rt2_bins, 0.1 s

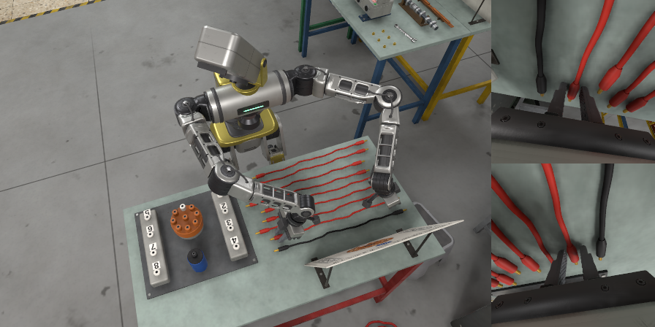R 467 -33 16, -1 -42 -91, 100 -1 0, 24. L 472 421 16, 1 42 -91, -100 1 0, 24. Base. Camera 943 -234 1275, -55 12 -83, 31 95 -7

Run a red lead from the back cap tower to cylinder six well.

0 128 128 128 128 128 128 255 128 129 128 128 128 128 255 128 128 128
